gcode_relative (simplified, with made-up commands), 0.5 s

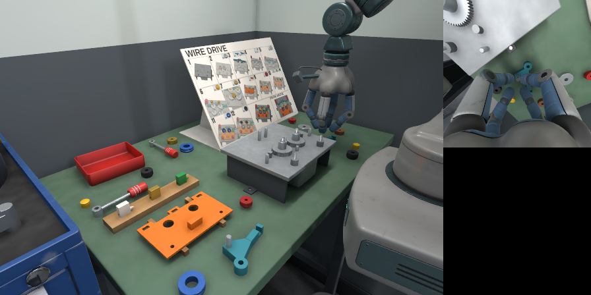R 306 -204 77, 0 0 -100, 4 -100 0, 23, tips 0 -21 157, 21 0 157, 0 21 158, -21 0 157. Base. Camera 133 524 364, 52 -72 -45, -82 -58 -1

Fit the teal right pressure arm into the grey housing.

G91 G1 X-1.1 Y-2.5 Z-2.8 A0.2 B0.2 C-1.7 S23.1
